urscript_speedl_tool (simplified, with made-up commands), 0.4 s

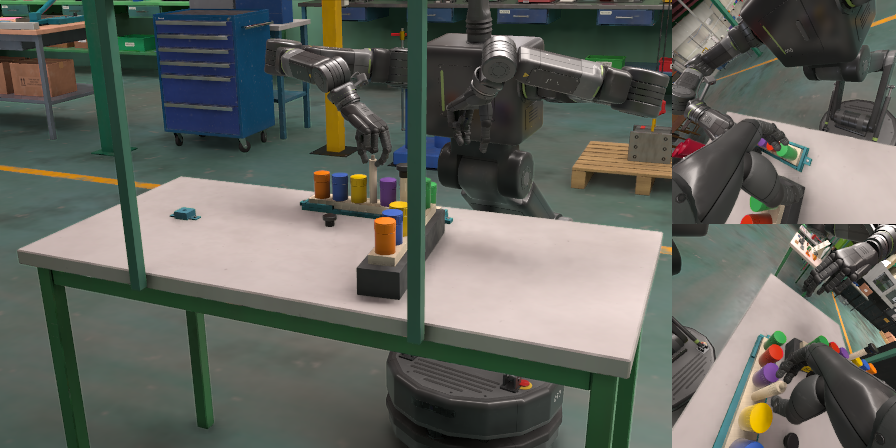R 72 495 1835, -1 100 0, 80 1 -60, 25, tips 15 26 124, 24 67 126, 7 67 125, -10 41 66, -21 40 59. L 289 430 1710, 0 100 0, 41 0 -91, 60, tips 15 -9 125, 24 -84 125, 6 -84 125, -10 -40 66, -22 -39 59. Base. Camera 632, -1 34 94, 100 3 0

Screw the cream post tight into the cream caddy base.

right: speedl(in_tool([0.001, 0.002, 0.000, -0.02, 0.01, -0.95]), a=5)
right: rq_move(188)
right: set_thumb([0.000, 0.000, 0.000])
right: set_index([0.000, 0.000, 0.000])
right: set_middle([0.000, 0.000, 0.000])
right: set_ring([0.000, 0.000, 0.000])
right: set_little([-0.001, -0.003, 0.002])
left: speedl(in_tool([0.000, 0.002, 0.000, 0.00, 0.00, 0.00]), a=5)
left: rq_move(94)
left: set_thumb([0.000, 0.000, 0.000])
left: set_index([0.000, 0.000, 0.000])
left: set_middle([0.000, 0.000, 0.000])
left: set_ring([0.000, 0.000, 0.000])
left: set_little([0.000, 0.000, 0.000])
set_base([0.000, 0.000, 0.000])
